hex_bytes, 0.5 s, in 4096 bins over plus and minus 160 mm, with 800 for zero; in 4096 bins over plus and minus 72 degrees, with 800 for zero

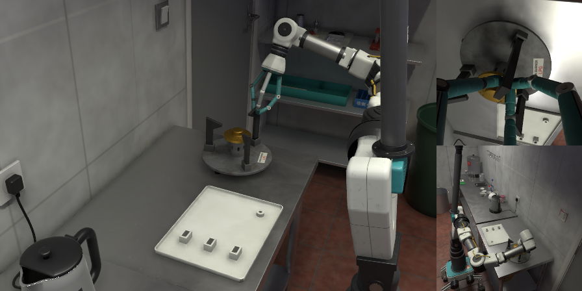R 153 725 1515, -30 91 -29, 67 -2 -74, 5, tips 0 -16 198, 5 3 198, -3 3 197. Base. Camera 897, 1 50 87, 100 -2 0

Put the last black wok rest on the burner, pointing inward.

8217FE84C801800808E7E800800800800800800800800800800800800
